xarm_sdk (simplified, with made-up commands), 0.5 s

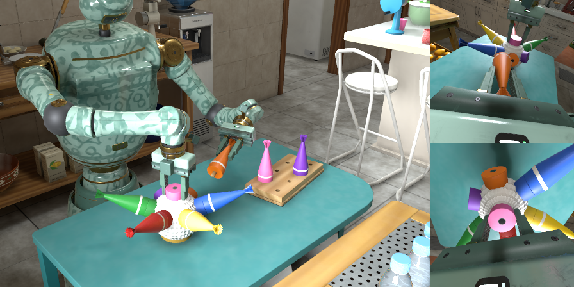R 605 -51 139, -1 0 -100, 88 47 0, 50. L 545 171 165, 42 -84 -35, -89 -45 -2, 31. Base. Camera 1556 -628 803, -72 54 -42, 60 80 0
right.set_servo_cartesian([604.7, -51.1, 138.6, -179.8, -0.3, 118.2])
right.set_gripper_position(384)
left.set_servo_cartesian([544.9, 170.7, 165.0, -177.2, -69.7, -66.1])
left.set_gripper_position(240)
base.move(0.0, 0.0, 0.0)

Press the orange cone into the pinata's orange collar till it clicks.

right.set_servo_cartesian([604.4, -51.0, 141.3, -179.9, -0.3, 118.2])
right.set_gripper_position(340)
left.set_servo_cartesian([554.5, 144.7, 134.2, -176.9, -70.8, -66.4])
left.set_gripper_position(218)
